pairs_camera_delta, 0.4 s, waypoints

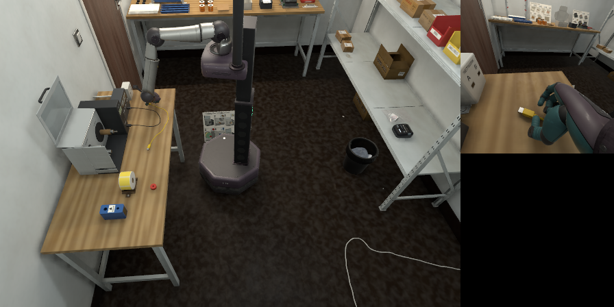R -555 -354 1928, -43 39 81, 44 -70 57, 11, tips 17 28 105, 18 66 107, 6 43 73, -10 40 64, -21 40 59. Base. Camera 2115, 0 -63 -77

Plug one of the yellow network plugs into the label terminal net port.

position x=-12 y=+14 z=+27 rotation rx=+0.0 ry=-0.1 rz=+0.0 grip=+3 thumb thumb_x=+0 thumb_y=-1 thumb_z=+2 index index_x=+0 index_y=+2 index_z=+1 middle middle_x=+0 middle_y=+0 middle_z=+2 ring ring_x=+0 ring_y=+0 ring_z=+2 little little_x=+1 little_y=+0 little_z=+1 | base forward=+0 left=+0 turn_left=+0.0
